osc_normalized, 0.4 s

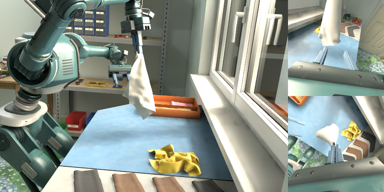R 433 -122 1107, 19 -11 -98, 82 -53 22, 2. L 359 21 934, 29 -86 -42, -95 -32 0, 51. Base. Camera 521 -1224 1242, -5 96 -28, 100 7 6

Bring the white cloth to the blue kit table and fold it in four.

[-0.007, -0.010, 0.002, -0.014, 0.000, -0.378, 0.97, 0.051, 0.060, -0.005, -0.001, 0.001, 0.032, 0.07, 0.000, 0.000, 0.000]
